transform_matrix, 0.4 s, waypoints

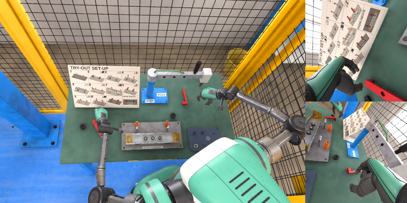R 411 -332 168, 0 0 -100, 82 57 0, 19, tips 15 23 124, 15 70 125, 7 44 74, -10 40 66, -21 39 60. L 604 283 85, 36 42 -83, -84 54 -9, 36, tips 15 -21 125, 23 -72 126, 6 -72 125, -10 -40 66, -21 -39 59. Base. Camera 54 286 1336, 37 -26 -89, -43 -90 8
right matrix: -0.573 0.820 0.001 0.411 0.820 0.573 0.000 -0.332 -0.001 0.001 -1.000 0.168; gripper: 0.019; thumb: 0.015 0.023 0.124; index: 0.015 0.070 0.125; middle: 0.007 0.044 0.074; ring: -0.010 0.040 0.066; little: -0.021 0.039 0.060
left matrix: -0.412 -0.838 0.358 0.604 -0.730 0.539 0.421 0.283 -0.546 -0.088 -0.833 0.085; gripper: 0.036; thumb: 0.015 -0.021 0.125; index: 0.023 -0.072 0.126; middle: 0.006 -0.072 0.125; ring: -0.010 -0.040 0.066; little: -0.021 -0.039 0.059
base: 0.000 0.000 0.000

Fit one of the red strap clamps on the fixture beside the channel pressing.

right matrix: -0.573 0.820 0.001 0.411 0.820 0.573 -0.002 -0.331 -0.002 0.000 -1.000 0.168; little: -0.021 0.039 0.059
left matrix: -0.797 -0.501 0.337 0.577 -0.481 0.864 0.147 0.302 -0.365 -0.045 -0.930 0.088; thumb: 0.016 -0.021 0.125; ring: -0.010 -0.039 0.066; little: -0.021 -0.039 0.060
base: 0.000 0.000 0.001
